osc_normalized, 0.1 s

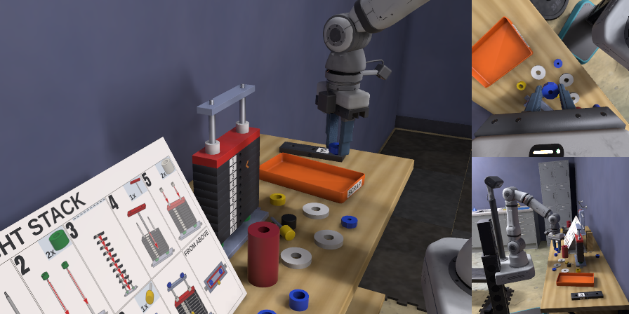R 347 -185 996, 1 0 -100, -60 80 -1, 32. Camera 347 801 1378, 19 -90 -39, -98 -21 0

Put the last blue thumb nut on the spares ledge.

[-0.063, -0.050, -0.070, -0.002, 0.006, -0.114, 1.00]
